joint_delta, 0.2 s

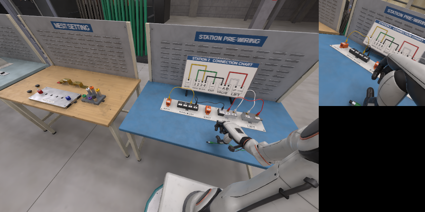R joints 39 12 141 -69 -57 63, 501 -88 96, 24 29 -92, 93 19 31, 14, tips 24 41 154, 25 92 157, 9 62 105, -14 57 94, -30 55 84. Torso joints 572. Base. Camera 18 177 780, 67 19 -72, 27 -96 0

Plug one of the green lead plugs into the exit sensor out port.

R529561429344515693499t500499500i500500500m500500499r500500500l500500500 B500500500
